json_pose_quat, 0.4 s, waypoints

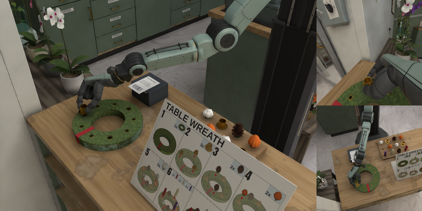R 795 -355 72, 66 10 -74, 16 -99 1, 11, tips 19 35 148, 21 76 149, 8 54 75, -14 52 68. Camera 1199 553 810, -51 -60 -61, -75 66 -1
{"arm": {"position": [0.795, -0.355, 0.072], "rotation": [0.024, -0.930, -0.075, -0.359], "gripper": 0.011, "thumb": [0.019, 0.035, 0.148], "index": [0.021, 0.076, 0.149], "middle": [0.008, 0.054, 0.075], "ring": [-0.014, 0.052, 0.068]}}

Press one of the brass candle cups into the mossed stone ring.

{"arm": {"position": [0.795, -0.355, 0.058], "rotation": [0.024, -0.930, -0.075, -0.360], "gripper": 0.000, "thumb": [0.021, 0.051, 0.144], "index": [0.024, 0.061, 0.145], "middle": [0.008, 0.054, 0.076]}}
